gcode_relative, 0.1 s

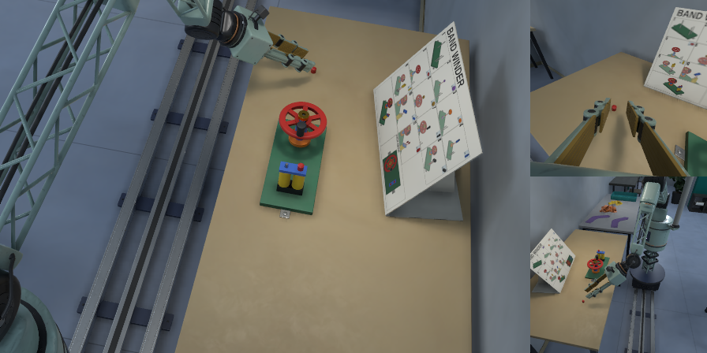R 959 535 74, 81 -12 -58, -14 -99 1, 41. Base. Camera 194 -571 1331, 31 50 -80, 89 -45 7

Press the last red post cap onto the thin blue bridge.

G91 G1 X0.4 Y1.2 Z-1.1
